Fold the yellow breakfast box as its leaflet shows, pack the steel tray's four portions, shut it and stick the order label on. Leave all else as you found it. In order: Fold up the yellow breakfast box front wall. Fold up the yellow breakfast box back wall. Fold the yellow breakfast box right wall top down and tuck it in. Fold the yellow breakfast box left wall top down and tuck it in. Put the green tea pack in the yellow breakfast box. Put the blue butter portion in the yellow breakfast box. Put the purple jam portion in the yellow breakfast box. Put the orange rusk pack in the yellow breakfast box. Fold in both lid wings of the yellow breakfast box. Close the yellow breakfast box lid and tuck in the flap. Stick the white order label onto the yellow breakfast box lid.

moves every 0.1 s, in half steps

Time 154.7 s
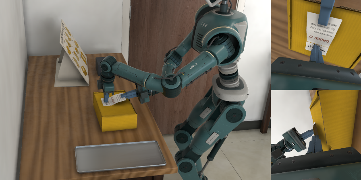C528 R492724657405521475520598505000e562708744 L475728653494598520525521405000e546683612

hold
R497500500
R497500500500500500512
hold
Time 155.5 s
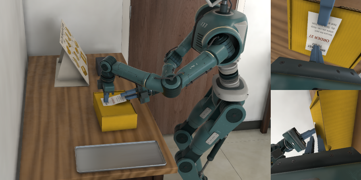C528 R492724657405521475520598505012e562708744 L475728653494598520525521405000e546683612

hold
R510494501503500489500
R527488507505500475500
R530482524510500465500
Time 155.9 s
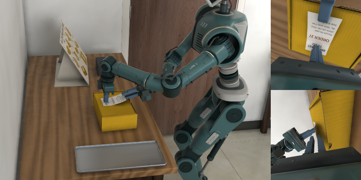C528 R494723658407526475526596507012e562708745 L475728653494598520525521405000e546683612

R523480548511500460500
R509476573510500465500
R492472591507500476500
R484470599506500480500e477494575 L500500500
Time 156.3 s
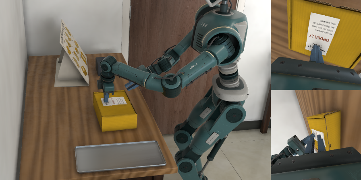C528 R497717672418552478551585514012e559709755 L475728653494598520525521405000e546683612

R481470602504500482500 L501484501
R482468603506500483500 L520476506
R484466605506500483500 L547476512
R485470595506502483500 L551496511
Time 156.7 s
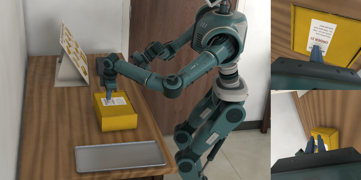C528 R494710694426564479562577517012e555707771 L479724655494598520525521405000e548683609

R485474581504502484500 L537516508
R489482559503500489500 L518526504
R495488540503500494500 L507526501
R497494520 L500518500
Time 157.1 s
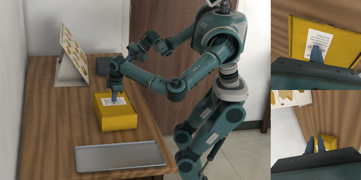C528 R492705708431570481568571518012e554704779 L484728656494598520525521405000e551685606

hold
R497502500
R497502500
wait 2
L500492500
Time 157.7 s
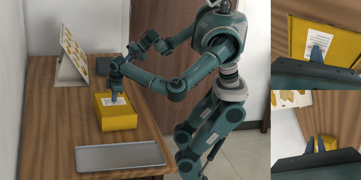C528 R491705709431570482568571518012e554704780 L484728656494598520525521405000e551685606

L504478501
L528474508
L551482514
L545504511
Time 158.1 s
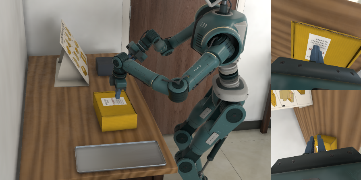C528 R491705709431570482568571518012e554704780 L488724657494598520525521405000e553684604

L525524505
L510530501
L504524501
L501514501
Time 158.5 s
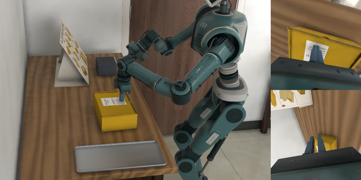C528 R491705709431570482568571518012e554704780 L493728658494598520525521405000e556686602

hold
hold
R500502500500500497540 L500494500500500497540
R500502500500500497540 L501474499500500497540
R500500500500500500540 L504446493500500500540
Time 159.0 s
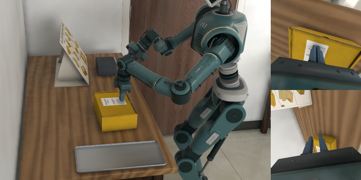C528 R491705709432571482569570518024e554704779 L493726658495598520525520405007e555685602

R500498500499500501540 L514428480501500501540
R500500500500500500540 L527434453500500500540
R500500500500500500540 L540448430500500500540
R500500500500500500539 L549458419500500500540
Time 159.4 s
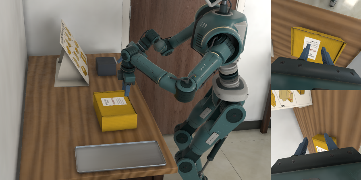C528 R491705709432571482568571518056e554704780 L498714651494598520525521405038e560678594

R500500500 L550462415500500500540
L549462416501500499538
L549462419
L543466428
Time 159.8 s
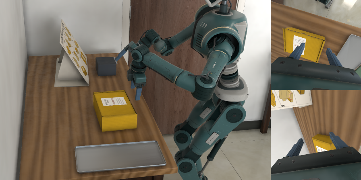C528 R491705709432571481568571518090e554704780 L510704631494598521525521406079e576668582

L536474440
L525482457499500499500
L515488473
L506494489
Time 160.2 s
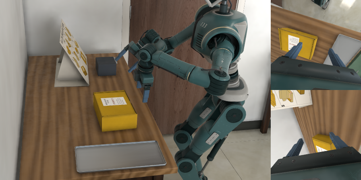C528 R491705709432571481568571518090e554704780 L516700621495598520525521405090e586661578

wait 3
L500500500
hold
L500502497
hold
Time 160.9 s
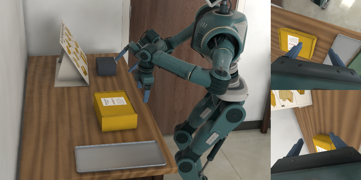C528 R491705709432571481568571518090e554704780 L516700620495598520525521405090e586660578

hold
hold
hold
hold
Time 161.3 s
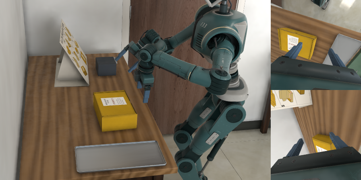C528 R491705709432571481568571518090e554704780 L516700620495598520525521405090e586660578

hold
hold
hold
hold
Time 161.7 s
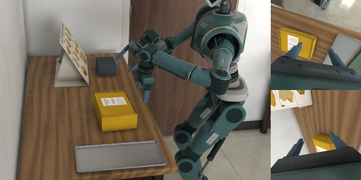C528 R491705709432571481568571518090e554704780 L516700620495598520525521405090e586660578

done
